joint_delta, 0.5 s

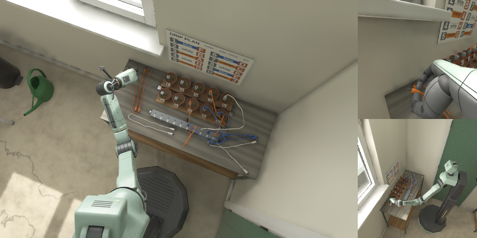R joints -41 35 82 -39 -85 94, 710 376 113, 43 32 -84, 64 -77 3, 1, tips 23 41 128, 25 67 130, 8 54 76, -13 52 67. Torso joints 534. Base. Camera 231 -148 1519, 22 10 -97, 38 -92 0

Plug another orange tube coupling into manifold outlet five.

R473466696441474519499t501510496i501491495m500500500r500499500
